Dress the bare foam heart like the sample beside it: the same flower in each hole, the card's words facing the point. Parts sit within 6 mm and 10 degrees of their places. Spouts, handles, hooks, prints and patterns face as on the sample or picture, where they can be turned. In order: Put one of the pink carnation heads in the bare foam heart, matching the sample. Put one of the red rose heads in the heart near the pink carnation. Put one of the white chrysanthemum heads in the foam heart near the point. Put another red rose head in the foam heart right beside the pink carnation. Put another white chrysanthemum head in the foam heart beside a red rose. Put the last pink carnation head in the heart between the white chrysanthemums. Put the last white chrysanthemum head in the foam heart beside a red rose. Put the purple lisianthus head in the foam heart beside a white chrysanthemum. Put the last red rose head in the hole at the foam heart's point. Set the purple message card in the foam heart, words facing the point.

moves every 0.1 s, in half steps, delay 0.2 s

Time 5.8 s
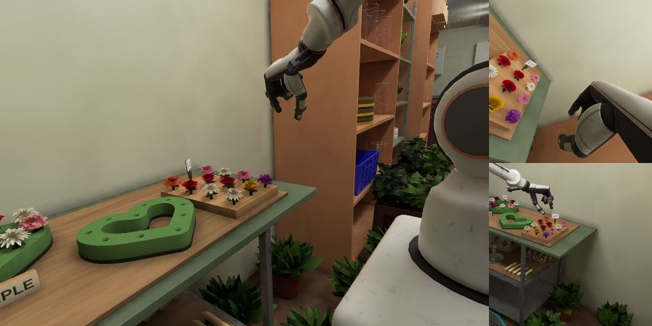C513 R530510454516583553430471566032t522530676i521604678m509562605r486557594l470556585e579421313

R438508486512464496500
R440508489512464496500
R440506493510464498500
R442506493506464498500
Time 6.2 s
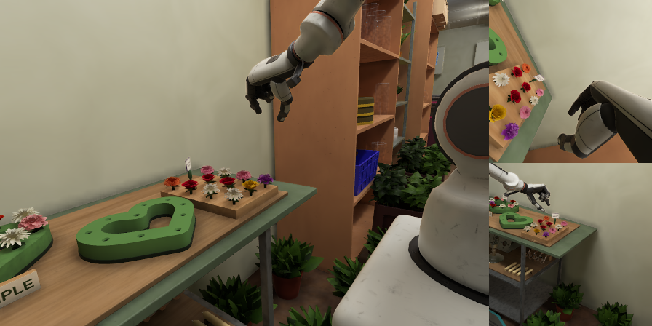C513 R516511452505576565415469543032t522530676i521604678m509562605r486557594l470556585e578421316

R444504493504464498500
R446504495504462498500
R448502497502462498500
R450502499500462496500
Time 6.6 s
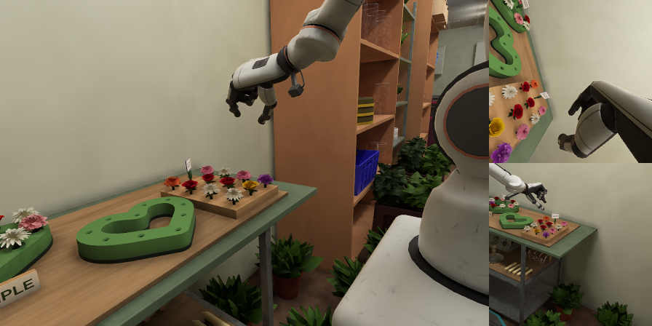C513 R502511450489572568406470516032t522530676i521604678m509562605r486557594l470556585e575420323

R452500501500464494500
R454500501498464494500
R454498501498464494500
R454498501500464492500
